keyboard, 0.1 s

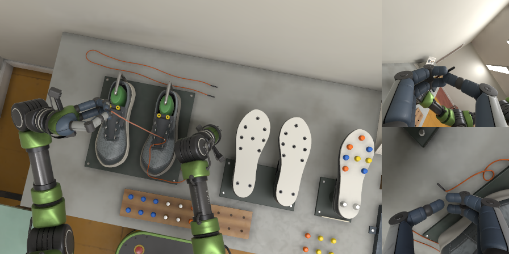R 20 1412 139, -9 100 -1, -77 -7 -63, 3, tips 0 -10 129, 12 9 130, -12 9 130. L -199 979 165, 98 -12 16, 1 -78 -62, 0, tips 0 5 128, 12 -5 130, -12 -5 129. Base. Camera 1452, -1 99 13, 100 1 0

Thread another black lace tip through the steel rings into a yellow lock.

R> r6 x1 L> a4 f4 w3 j2
